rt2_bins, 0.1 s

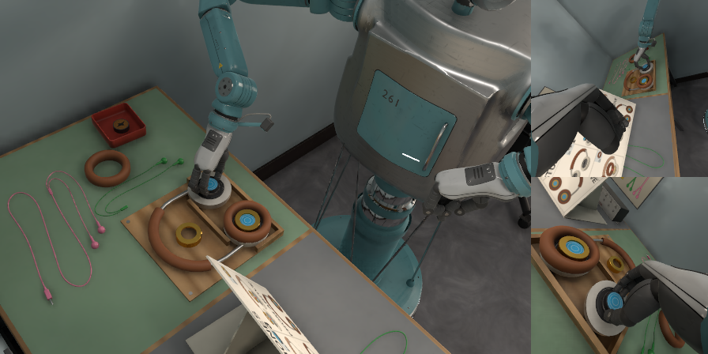R 456 -257 45, 0 0 -100, 98 17 0, 37, tips 15 20 125, 21 72 125, 4 72 126. L 386 202 308, 0 0 -100, -57 82 0, 0, tips 21 -44 80, 18 -45 123, 6 -44 75. Base. Camera 1004 285 969, -53 -38 -75, -67 73 10

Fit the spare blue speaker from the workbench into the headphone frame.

0 128 128 128 128 128 128 140 128 125 128 128 131 128 128 131 128 128 128 128 128 128 128 255 128 128 128 128 128 128 128 128 128 128 128 128
